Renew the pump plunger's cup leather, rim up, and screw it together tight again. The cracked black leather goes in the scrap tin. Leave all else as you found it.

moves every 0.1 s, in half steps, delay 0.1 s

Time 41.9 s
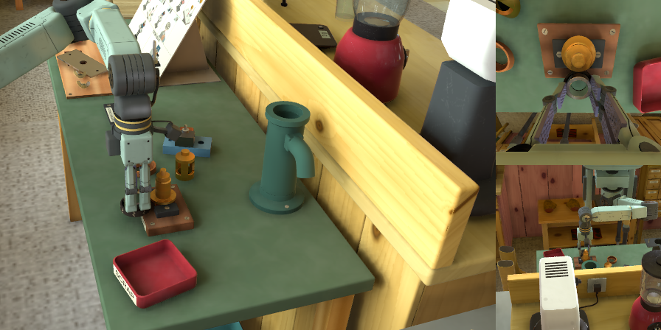C533 R461665471500600500537500407041e420608552

R509498505
R507496503
R502492502
R502492500
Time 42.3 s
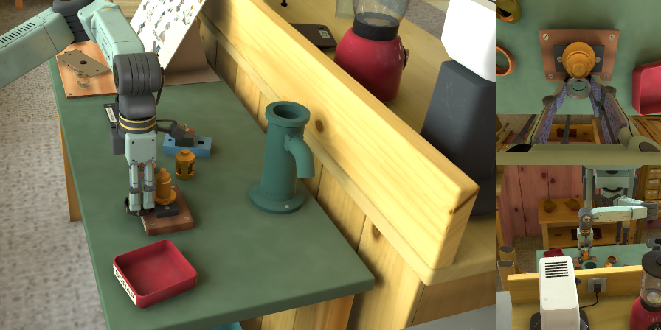C533 R462665472500600500537500407041e420608552

R500492500
R500490500
R500490502
R500486502
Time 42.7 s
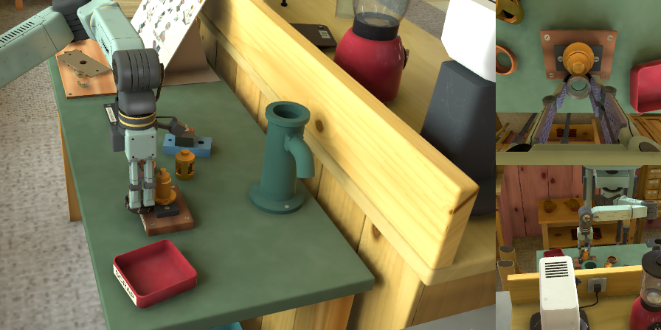C533 R462663472500600500537500407041e419608551

R500480500
R502484500
hold
R500500500
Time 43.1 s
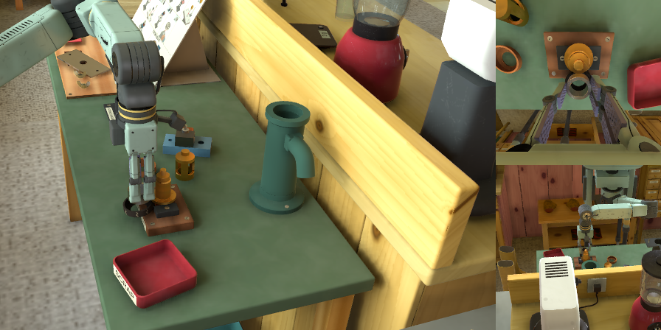C533 R462660472500600500537500407041e419606551

hold
R498498500
R496488503
R491478510
R468484528e469502530
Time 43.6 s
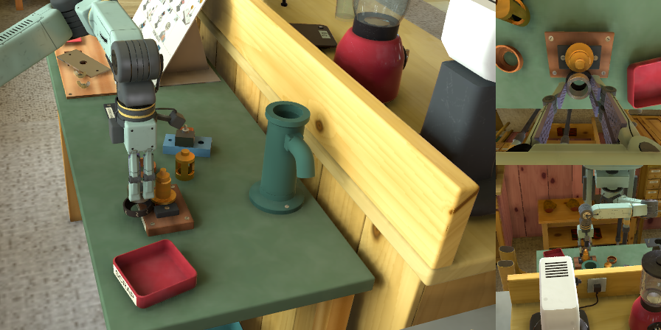C533 R461658473500600500537500407041e418605552

R444502550e448512550
R428526565e430524563
R430542563
R447550546
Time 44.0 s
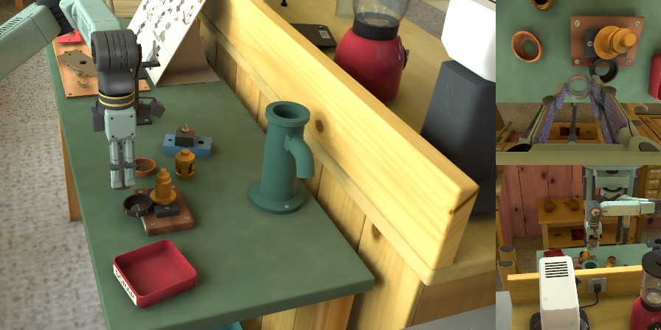C533 R448662485501600500537500407041e404610564

R468546528
R484536513
R495522505
R500514500
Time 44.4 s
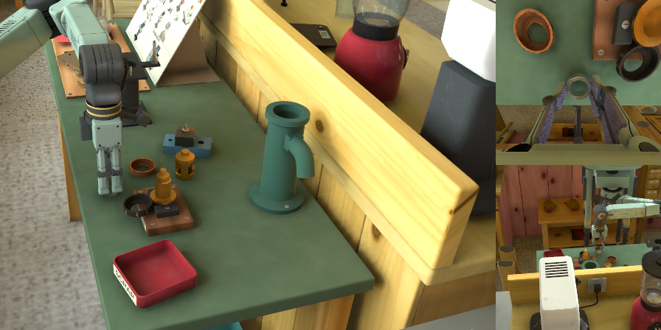C533 R443670488500600500537500407041e400614567

R500512500500500500517
hold
hold
hold
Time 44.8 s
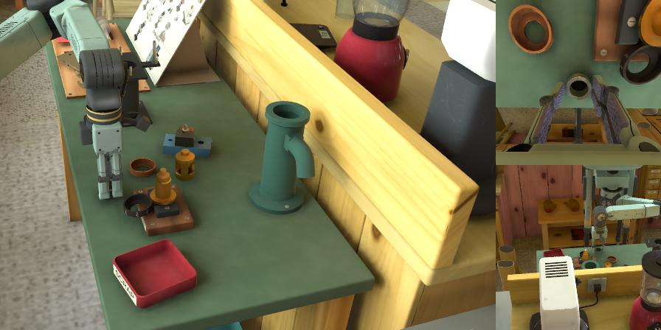C533 R443672488500600500537500407055e400614568

hold
hold
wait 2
R500488500
R502476498500500500514
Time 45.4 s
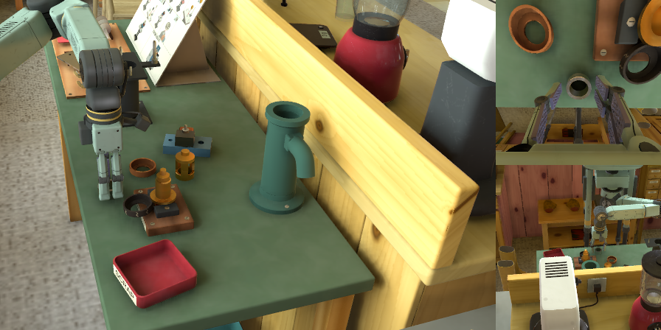C533 R443671488500600500537500407058e400614568

R514460487
R528450475
R549458455
R567476440
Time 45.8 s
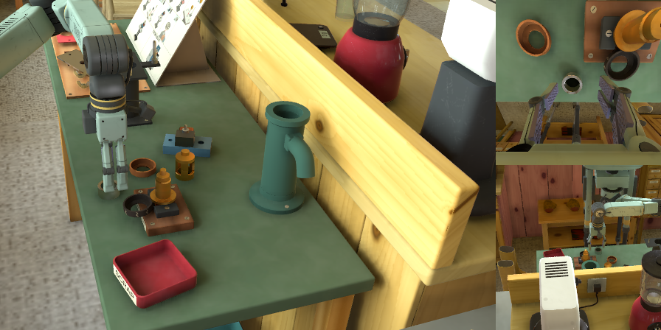C533 R449662483500600500537500407072e406609562

R568496438e575492442
R556508450e559502453
R537516467e538506471
R518520485e518510489
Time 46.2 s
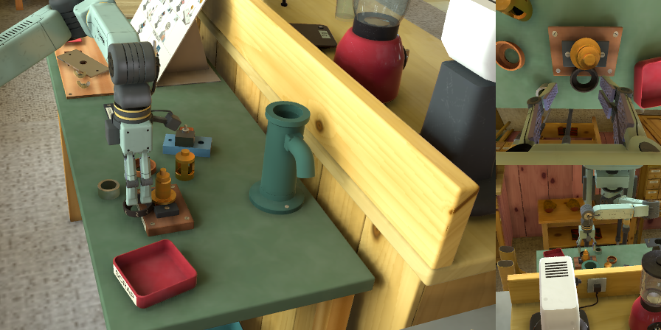C533 R461662473499600500537501407072e419608552

R505514495
hold
hold
R500500500
R500502500
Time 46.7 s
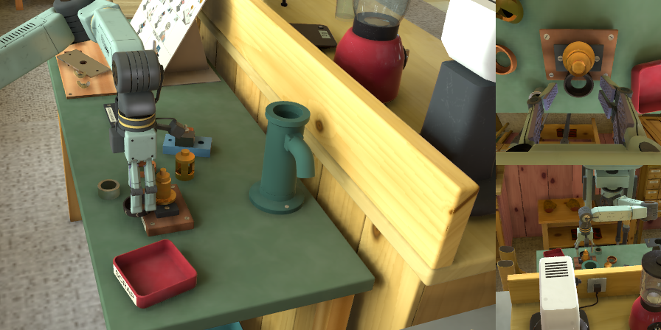C533 R462664472500600500537500407072e420609552

R500510500
R500520500
R500524500
R500524500
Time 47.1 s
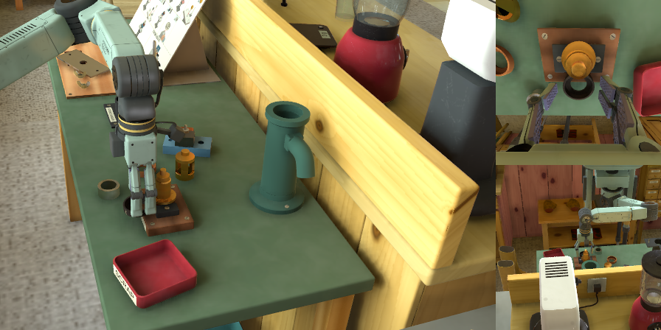C533 R462668472500600500537500407072e420610552

R500516500
hold
hold
R500498500500498498478
